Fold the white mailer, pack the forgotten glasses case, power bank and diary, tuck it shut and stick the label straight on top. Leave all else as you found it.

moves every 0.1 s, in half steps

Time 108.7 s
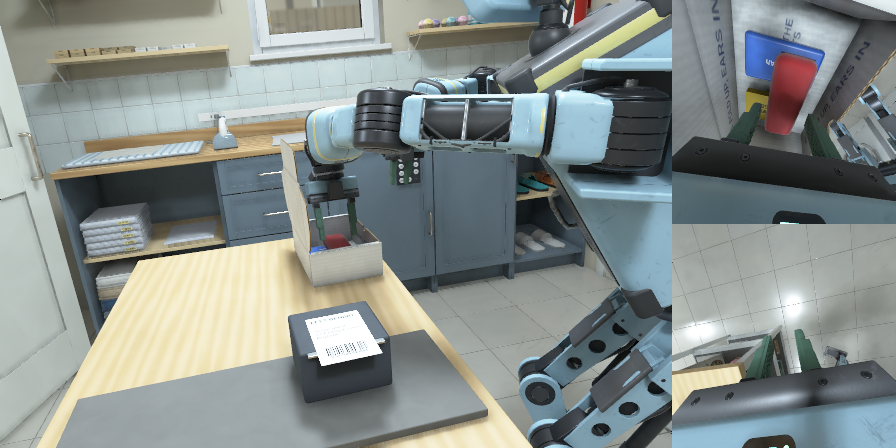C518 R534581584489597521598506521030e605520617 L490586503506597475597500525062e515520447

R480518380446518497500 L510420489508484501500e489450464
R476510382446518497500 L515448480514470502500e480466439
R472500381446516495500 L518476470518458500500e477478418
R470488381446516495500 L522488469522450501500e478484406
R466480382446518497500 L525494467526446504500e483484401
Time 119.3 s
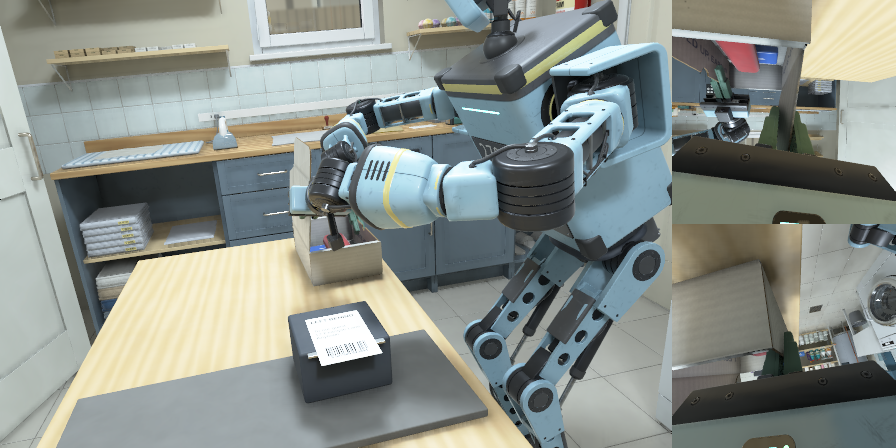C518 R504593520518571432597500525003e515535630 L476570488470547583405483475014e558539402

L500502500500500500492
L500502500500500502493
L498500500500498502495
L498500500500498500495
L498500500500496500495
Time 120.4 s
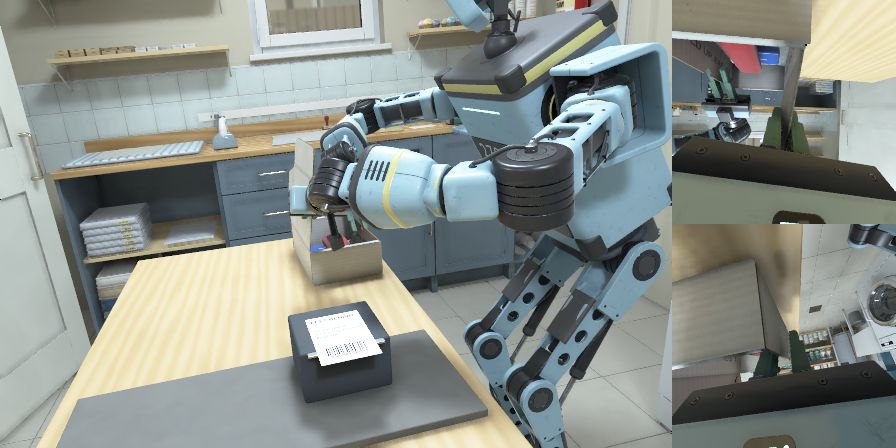C518 R504593520518571432597500525024e515536630 L477570488471547583404483476009e558539402

hold
hold
hold
R496486514
R489462539
R482442558498500500500
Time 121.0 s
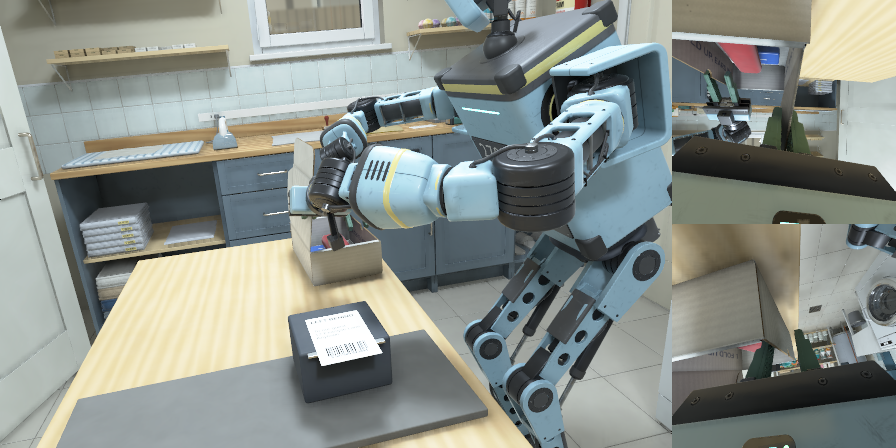C518 R502589524518571432597500525030e517534633 L477570488470547583405483476009e558539402

R475434565494500501500
R459438561484498502530
R438446556472496500500
R420454552462496501500
R410458550453496502500
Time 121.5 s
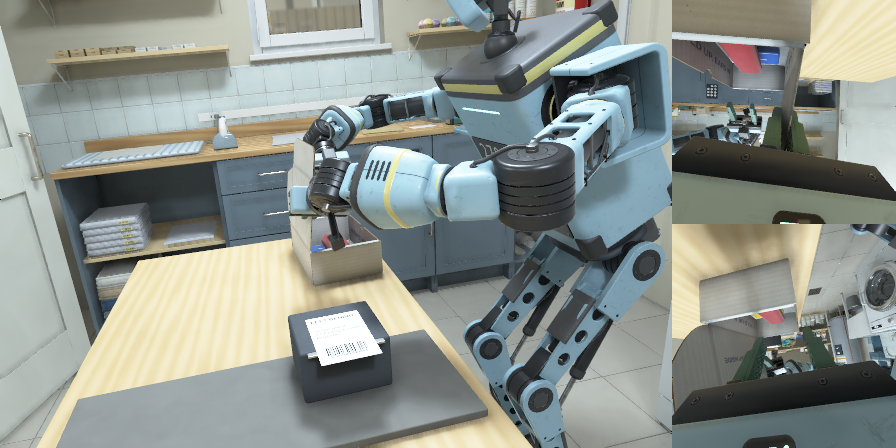C518 R489574540518556419596506526059e526535645 L477570488470547583405483475009e558539402

R407460548451496503500
R405462542453496504500e483532474
R403464527464498501500
R403470503478498501500
R407478485
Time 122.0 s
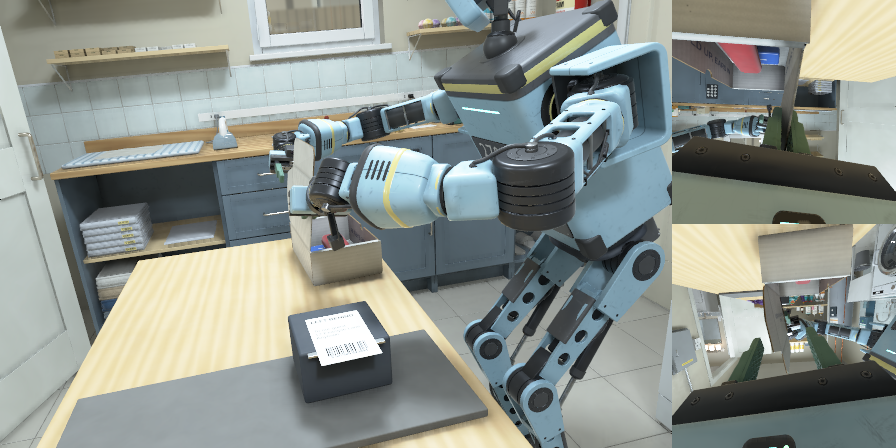C518 R463564549520525405595517525060e521543636 L477570488470547583405483475009e558539402

R413482474498500502500
R430486464
R475494446
R517502438
R542508459
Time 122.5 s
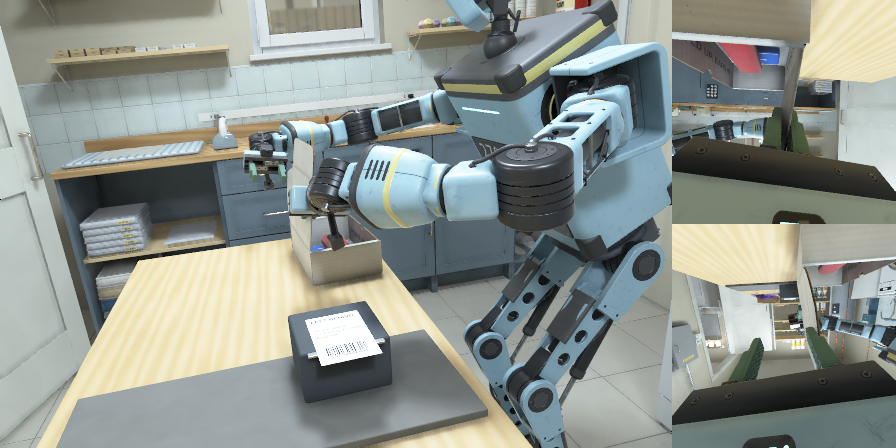C518 R452561538521523405595518525060e512543620 L477570488470547583405483476009e558539402

R549508484
R551510495e524502546
R554510487
R552510475
R543508466
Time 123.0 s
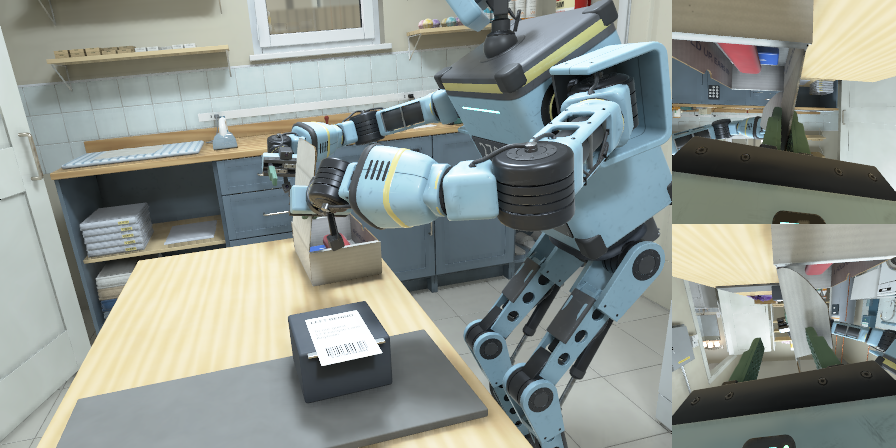C518 R465563534520523405595518524059e517544630 L477570488471547583404483477009e558539402

R530506456
R517502448 L496500499502496500500
R504498444
R497498445
R508500453
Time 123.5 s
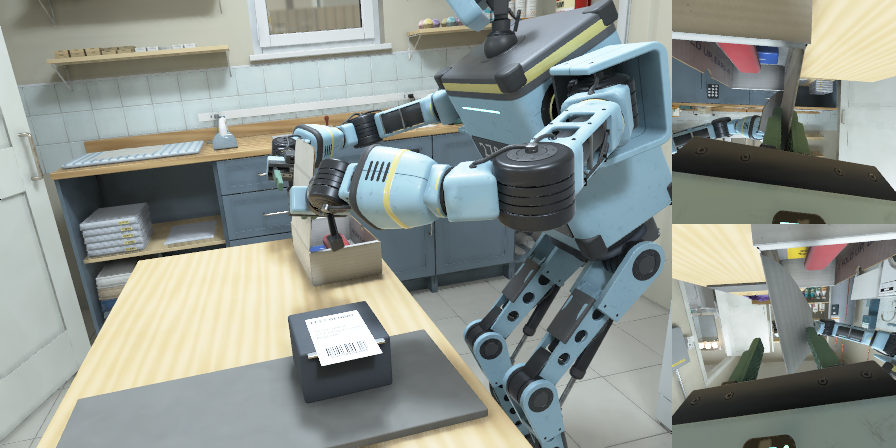C518 R468564521521524405595518525060e515546624 L477570488471546584404483476009e558539402

R519502464500500498460
R515500480500500498460
R505500495500502500460
R498500500500502502461
R498500502
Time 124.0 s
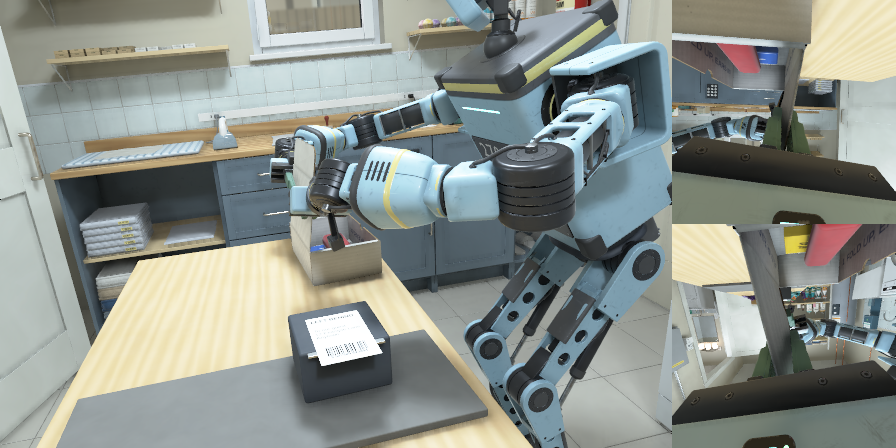C518 R471564516520524405595518525012e514546623 L477570488471546584404483476009e558539402

L498500498
hold
hold
L508502501
L516502502500498500540
L522504503500498500540
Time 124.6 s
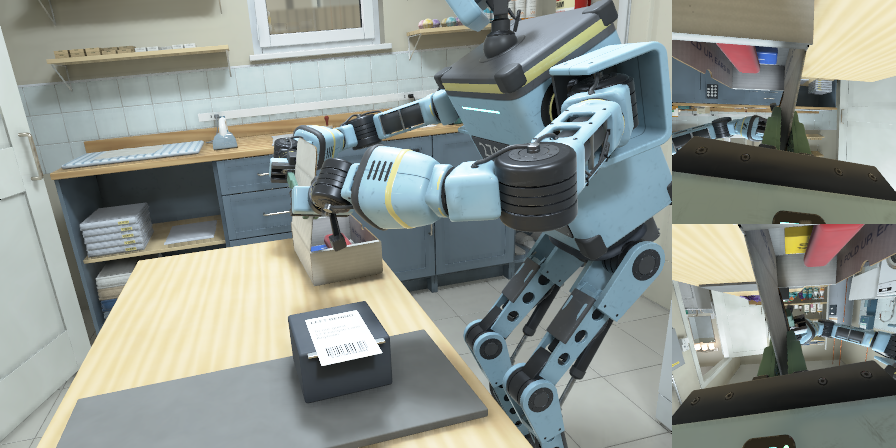C518 R471564516522524405595518527010e514546623 L478570488470546583405483476017e559539401

L520504501500500500540
L518504500500500500540
L519502496500500500527
L518502472
L516500446
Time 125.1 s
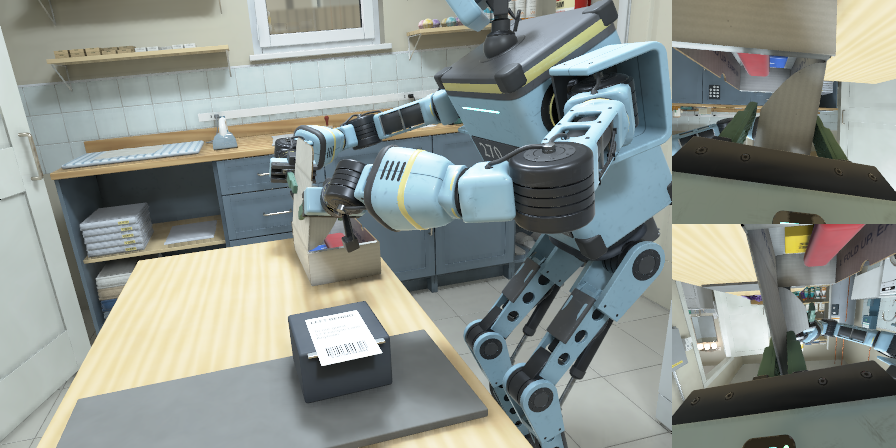C518 R471564516521524405595518525010e514546623 L483571486470547583405483475072e563539398

L515498423e542496471
R502502500500500502500 L517496418498504502460
R510504501496500514500e508500515 L526480441485514510460
R522508505492502527500 L534464472471526518460
R525512507491502533500 L539450497463534523460
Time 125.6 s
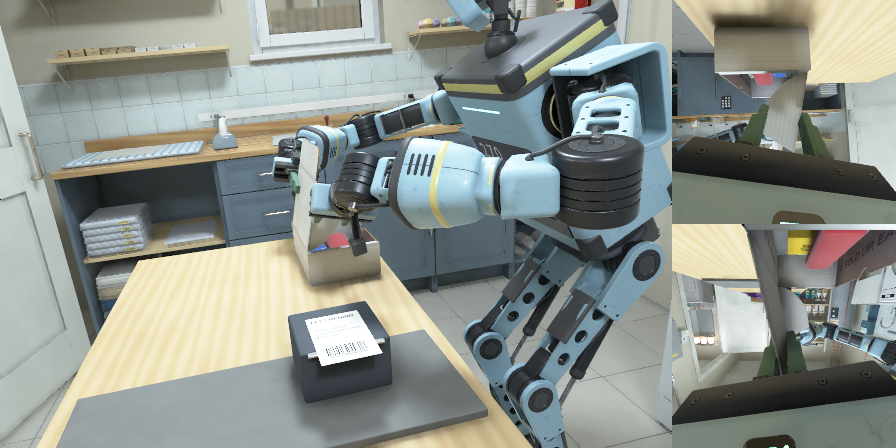C518 R473564516518523404593528524010e516547626 L490567470475553581404474487036e572535391

R525514507491500535500 L541446510456538526464
R525516506491500535500 L543444512454540528500
R525518507491500535500 L541442512454542528500
R523520507491500535500 L536444517456542526500
R521520507491500533500 L531452526456540526500e469442522
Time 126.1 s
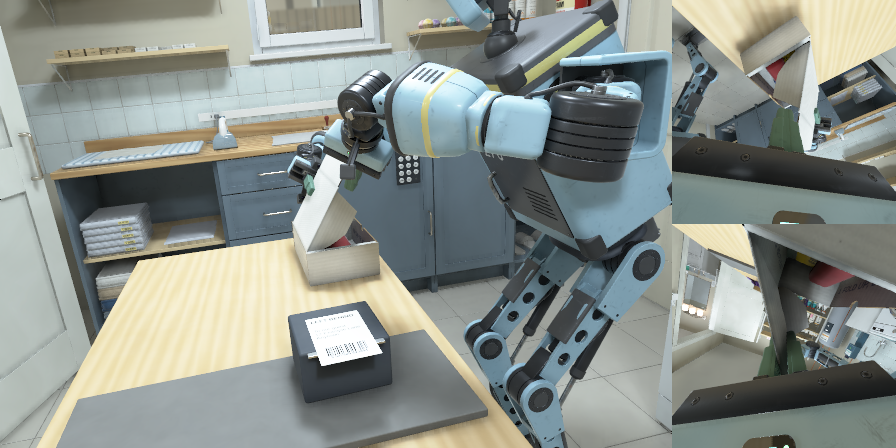C518 R480567518511520403579558520010e522553632 L500551473485578561418455537000e568522393

R519522507491500533500 L521464541458538527500e459440533
R517522506492500531500 L508474558460536525500
R510514503495500520500 L496488576463534521500
R502506502497500508500 L486500591465532521500
L481506598467530522500
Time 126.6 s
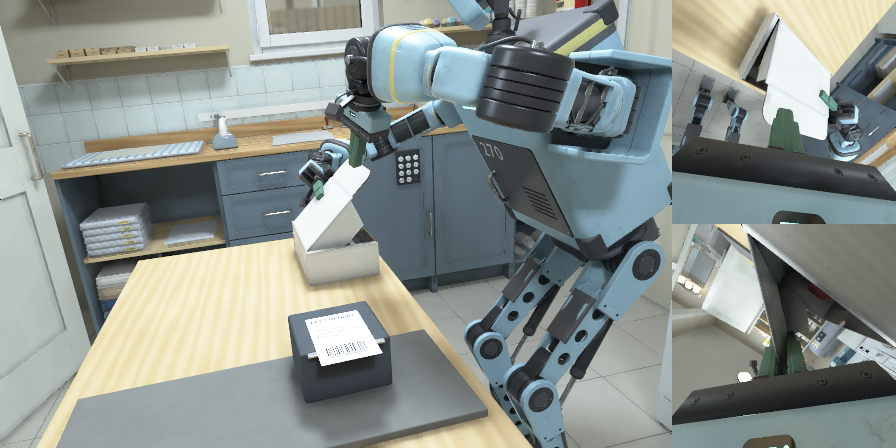C518 R484571519507516402565574517010e526558635 L502546490482592535448461576000e552508407

R498502502 L480508600467530522500e430460601
L480508604467530522500e436458614
R500502502 L479506598469528520500e448462614
L486504561480518513500
L495502520
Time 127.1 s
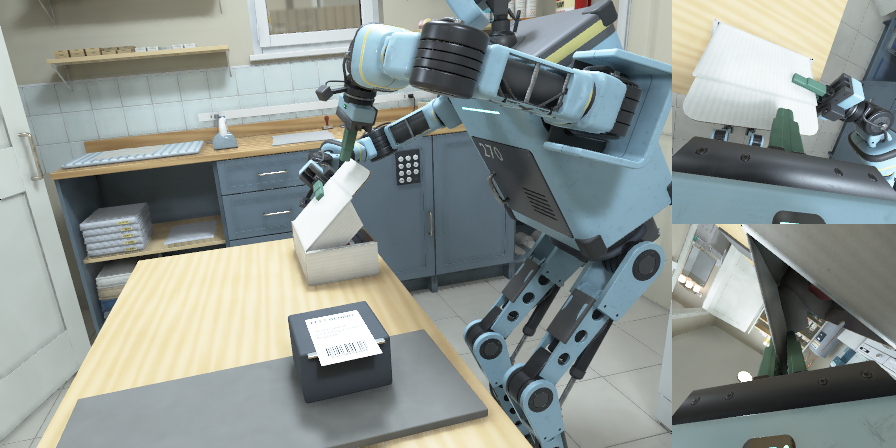C518 R484571519507516402565574517010e526558635 L497547515471595514475478594000e538499434

hold
hold
hold
hold
hold
R498500498500500498500 L511518508500504500500
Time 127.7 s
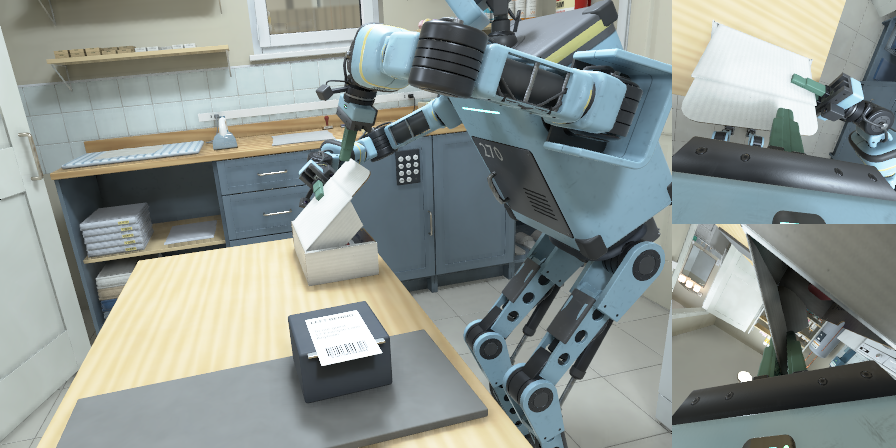C518 R484571519507516402565574517010e526558635 L497547515471595515475478594000e538499434

R498498498501500496500 L520536515500508502500
L528544514498504512500
L529544508495496520500
L524554505495494524500
L512562504495494524500
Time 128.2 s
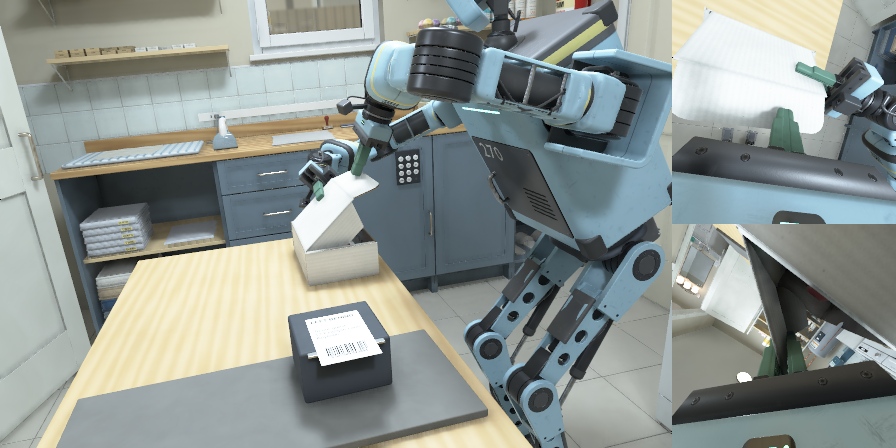C518 R484572519508517402565574518010e526558635 L503558517458590512479478595000e536501435

R498496500498502500500 L498562500495494522500e489512521
R498496500498502502500 L488560498495494522500e487518518
R500498500497502504500 L482552498496496518500e487524518
R502500500495500505500 L480546495496498512500
R504502501495500509500 L480542495499498506500
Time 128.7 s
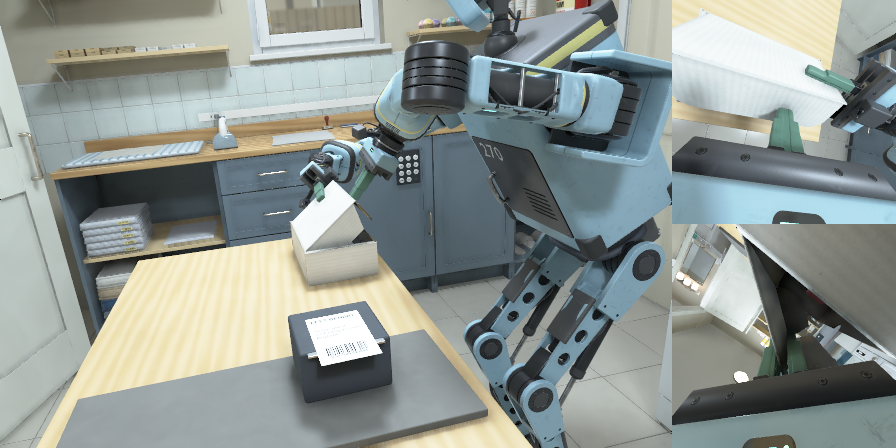C518 R484573519507517402561577517010e527559635 L500571517442581506479478595000e534506439

R508506501494500513500 L482538496
R510512501493500519500 L490534497
R516520502493498525500e518522504 L498526498
R518522502492498527500 L504522499
R516524502494498525500 L506520501
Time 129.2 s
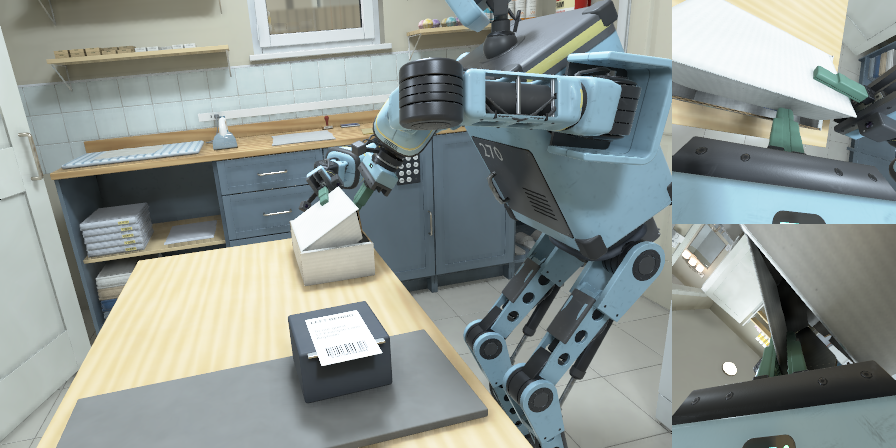C518 R486576520502512401545588512010e531564636 L499579517442581506479477595000e532511440

R512524500494498525500 L510518501
R510520499495498522500 L512512502e497504506
R508514501498498514500 L506506501e499496508
L500502500
hold
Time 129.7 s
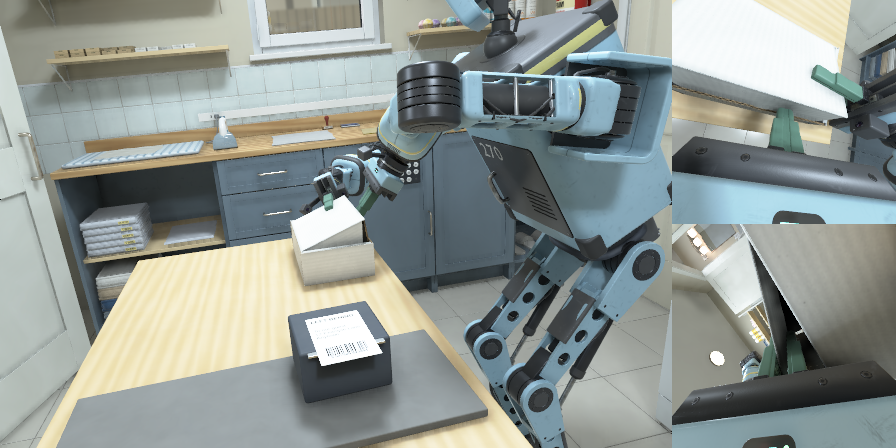C518 R487579520501509400531595509010e534568636 L502582517441581506479477595000e532512441

R504506501500498500500
hold
hold
L510486501
L520472501499500496500
